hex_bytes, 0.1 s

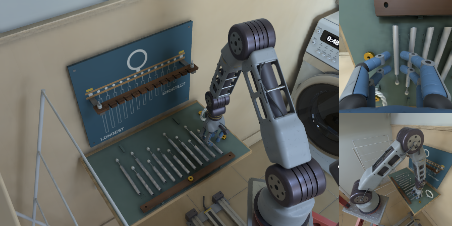R 181 1133 952, 0 100 0, -82 0 -58, 20, tips 19 -18 146, 18 18 147, -18 18 147, -18 -18 146. Base. Camera 1165, -1 71 70, 100 1 0

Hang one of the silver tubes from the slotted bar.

80B804844800800800DBF8007E980680082380D80082A80B8007DB80B800800800
